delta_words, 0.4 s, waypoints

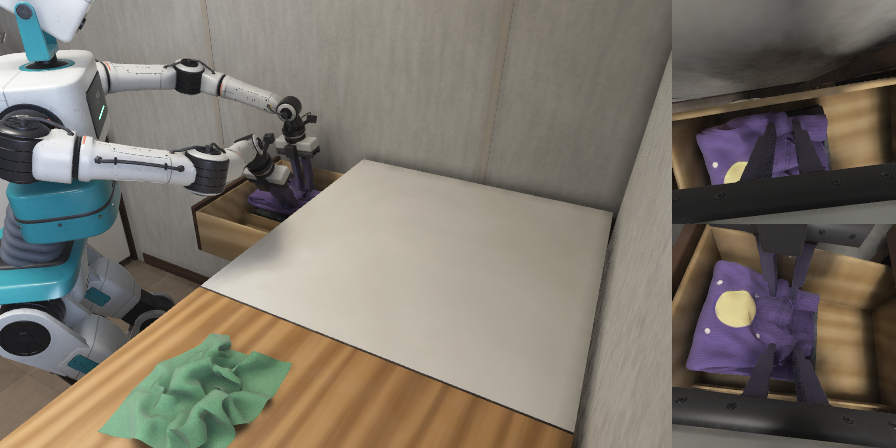R -144 701 1315, 32 84 44, 87 -7 -49, 27. L -99 704 1424, 15 99 6, 86 -10 -50, 25. Base. Camera 1417, 0 51 86, 100 1 0

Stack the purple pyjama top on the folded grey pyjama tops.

R right 1 down 3 near 2 tipaway 0 close 4 L right 1 down 1 tipaway 0 close 3 B500500500
